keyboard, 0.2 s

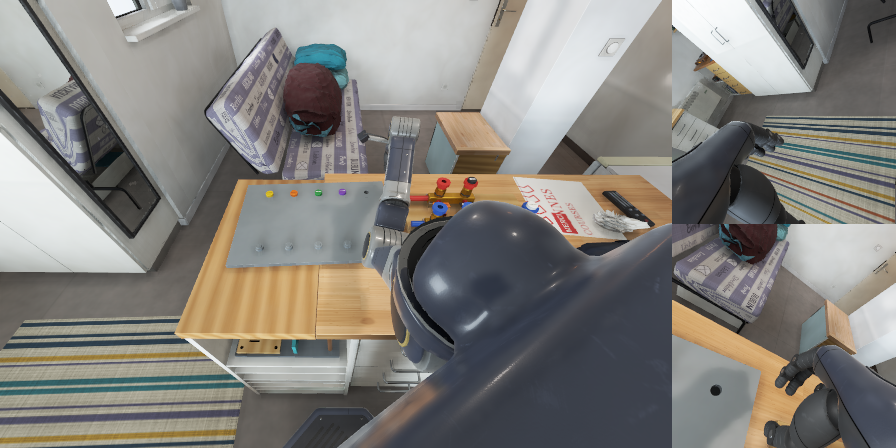R 176 524 705, 1 100 0, 19 0 98, 38, tips 15 21 124, 24 73 125, 6 73 125, -10 41 66, -21 39 59. L -508 484 -36, 0 100 0, 71 0 -71, 96, tips 15 12 123, 21 -106 124, 4 -106 125, -13 -107 122, -28 -104 102. Base. Head -45 48. Camera 1549, 0 74 67, 100 0 0

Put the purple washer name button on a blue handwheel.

R> a45 f10 w6
